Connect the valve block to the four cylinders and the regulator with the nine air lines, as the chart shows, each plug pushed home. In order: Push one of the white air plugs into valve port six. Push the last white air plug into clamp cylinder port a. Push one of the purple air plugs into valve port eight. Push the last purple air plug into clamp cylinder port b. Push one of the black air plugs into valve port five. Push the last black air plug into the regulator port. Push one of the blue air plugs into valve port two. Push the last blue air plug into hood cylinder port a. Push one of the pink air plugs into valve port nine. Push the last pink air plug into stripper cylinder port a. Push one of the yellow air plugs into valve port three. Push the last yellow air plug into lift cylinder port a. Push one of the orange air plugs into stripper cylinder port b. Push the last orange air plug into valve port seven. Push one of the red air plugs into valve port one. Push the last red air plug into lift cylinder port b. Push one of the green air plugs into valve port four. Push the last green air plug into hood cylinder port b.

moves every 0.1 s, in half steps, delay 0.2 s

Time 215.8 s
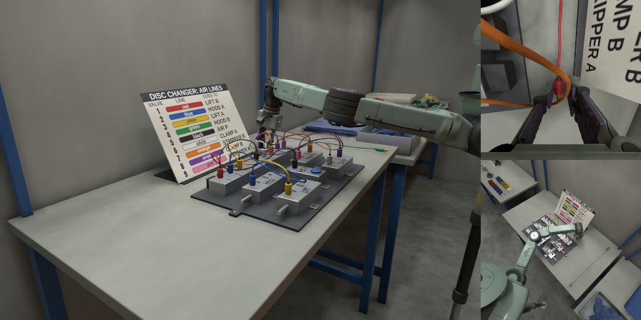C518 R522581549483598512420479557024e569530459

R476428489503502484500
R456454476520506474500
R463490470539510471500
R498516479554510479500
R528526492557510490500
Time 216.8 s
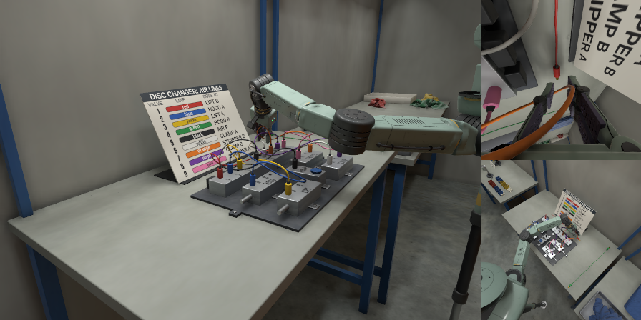C518 R523573543509579560424466555024e567545434

hold
hold
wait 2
R500484492
R497470485
R498462481
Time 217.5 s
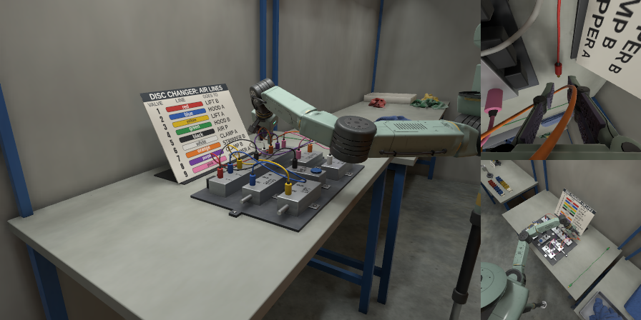C518 R523573543509578562424466555024e567547433

R497466483
R499476487
R499484494
R500492498
R500496500
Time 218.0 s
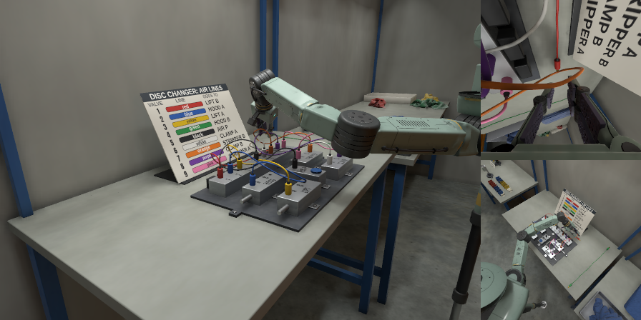C518 R523564539509578562423466555024e568543431

hold
R500500500
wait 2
Re500492500
Re506462491
Re511438488
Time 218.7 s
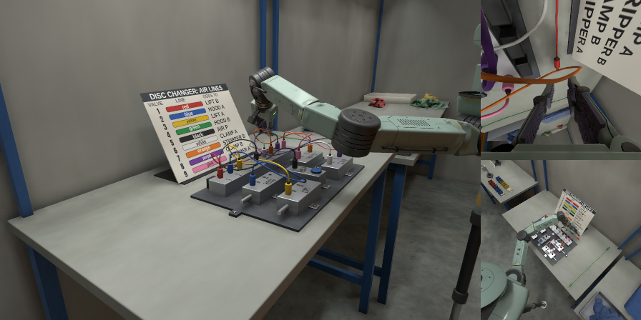C518 R523564539509578562424466555024e568542431

Re515428489
Re515430495
Re516432501
Re517436506
Re520436510
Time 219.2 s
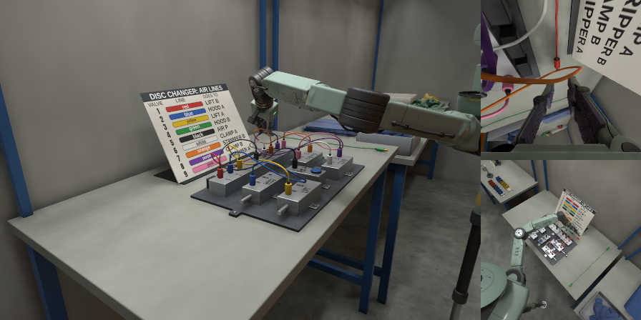C518 R523564539509578562424466555024e571526429

Re514456509
hold
hold
hold
R515502515e498506502
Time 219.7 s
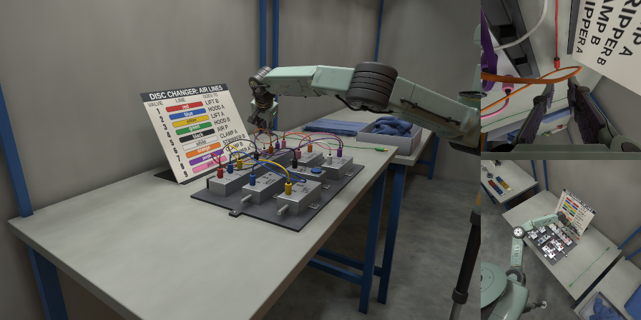C518 R523564539509578562423466555024e574517431

R530506531500502500500e493516505
R536520544505502497500e490522510
R527536545507504495500e487530512
R508550528509504494500
R487554512510504492500
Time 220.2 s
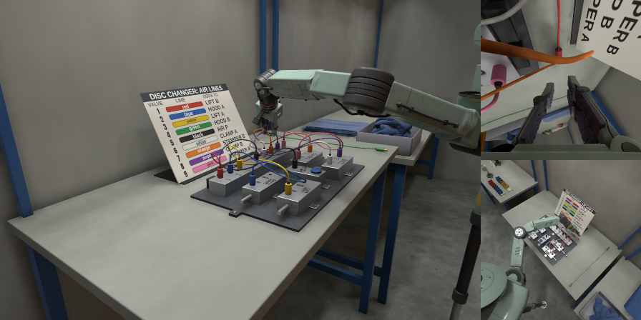C518 R529569547512576564424466555024e572521432

R475552495508504493500
R472546488505502497500
R472538486
R476534489502500500500
R485530495
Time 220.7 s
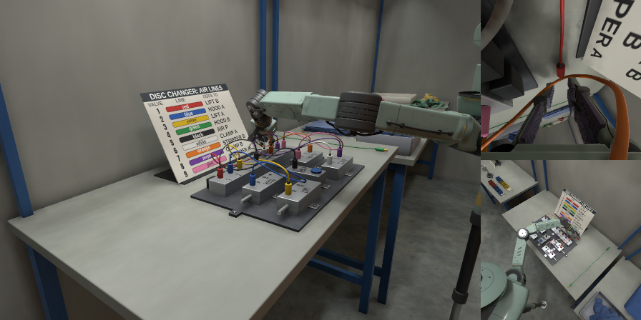C518 R523581546516572567424466555024e569533433

R490522500
R496510501
R498508502
hold
R498508502500500500476
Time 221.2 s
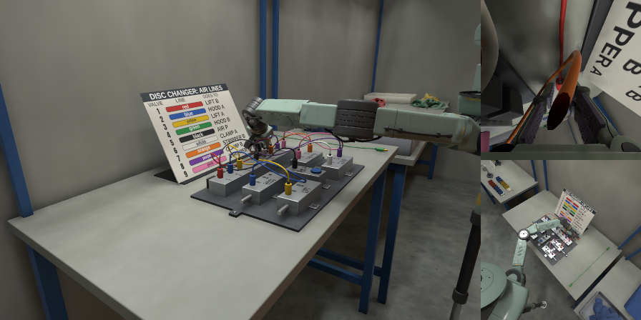C518 R521584545517572567424466555024e568536434

hold
hold
hold
hold
hold
hold
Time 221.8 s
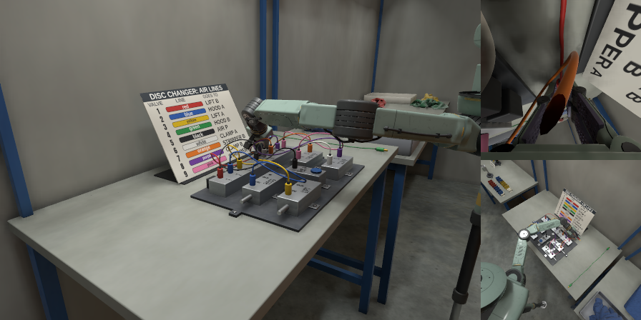C518 R521584545517572567424466555015e568536434

hold
R492484500
R481466502
R474452505
R472450506
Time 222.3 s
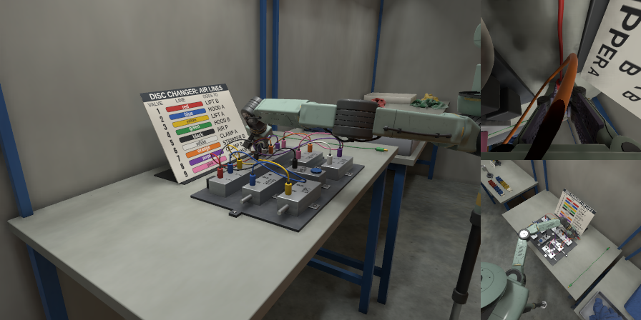C518 R519582546517572567424466555014e568535436

R470452508
R470454508
R472448508
R476440507
R482432506
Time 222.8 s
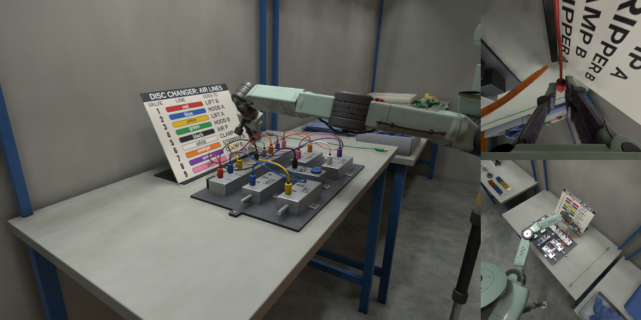C518 R511567548517572567424466555014e568531445

R488426508
R492422507
R497422503
R498424489500508500500
R505432468498518502500
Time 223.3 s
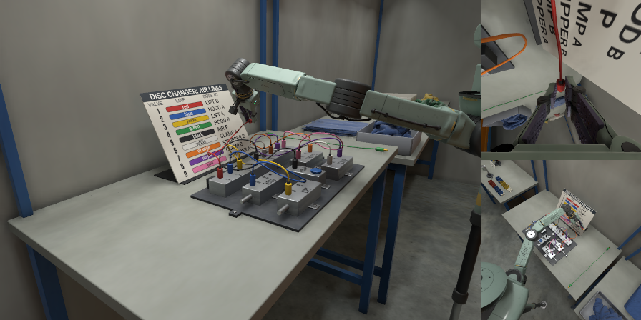C518 R509547549517572567424466556014e570524455

R516458432489524506500
R529482400479522512500
R537494385470512518500
R542498386462502523500e527446373
R550500388458496526500e532458380
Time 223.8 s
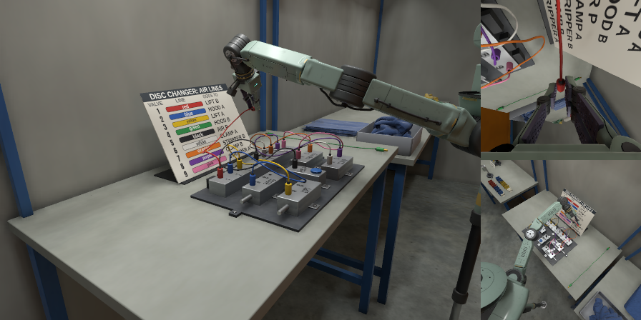C518 R514539530520581555436468570014e573515448

R552498382455496529500e534476387
R554496372454496533500e531490392
R554492370454496535500e531500402
R554492370454496535500e539494410
R551492374454498533500e548488420
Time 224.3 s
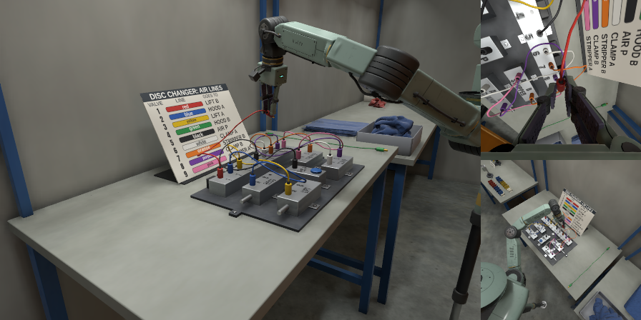C518 R528538496488598516441480578014e582509418

R553492374454498535500e562476421
R554492372455500538500e576466420
R553494374455502538500e588466421
R552500372455502538500e594474422
R546518377457502538500e586496422
